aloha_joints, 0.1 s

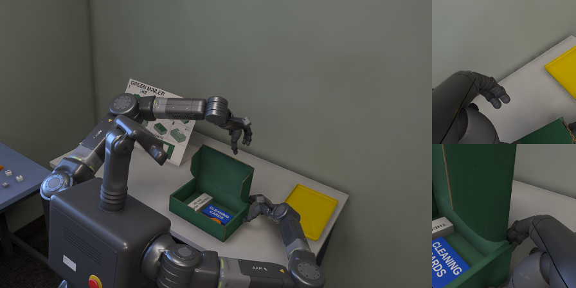R joints 84 53 -84 89 121 -33 -5, 580 -137 49, -12 60 -79, 87 44 21, 57, tips 15 11 125, 23 82 125, 7 83 125, -10 40 66, -21 39 59. L joints 127 9 -91 75 77 -76 71, 604 -57 298, 13 -14 -98, -99 0 -13, 54, tips 15 -12 125, 24 -81 126, 6 -81 125, -10 -40 66, -21 -39 60. Torso joints 190. Base. Camera -464 -601 1016, 73 45 -52, 57 -81 10
[2.210, 0.158, -1.592, 1.308, 1.343, -1.326, 1.248, 0.56, 0.015, -0.012, 0.125, 0.024, -0.081, 0.126, 0.006, -0.081, 0.125, -0.010, -0.040, 0.066, -0.021, -0.039, 0.060, 1.472, 0.918, -1.474, 1.554, 2.103, -0.573, -0.088, 0.59, 0.015, 0.011, 0.125, 0.023, 0.082, 0.125, 0.007, 0.083, 0.125, -0.010, 0.040, 0.066, -0.021, 0.039, 0.059, 0.190, 0.000, 0.000, 0.000]

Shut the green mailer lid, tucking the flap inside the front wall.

[2.209, 0.163, -1.592, 1.319, 1.338, -1.324, 1.257, 0.57, 0.015, -0.012, 0.125, 0.024, -0.081, 0.126, 0.006, -0.082, 0.125, -0.010, -0.040, 0.066, -0.021, -0.039, 0.060, 1.473, 0.919, -1.475, 1.556, 2.103, -0.571, -0.087, 0.60, 0.015, 0.010, 0.125, 0.024, 0.083, 0.125, 0.007, 0.083, 0.126, -0.010, 0.040, 0.066, -0.021, 0.039, 0.060, 0.190, 0.000, 0.000, 0.000]
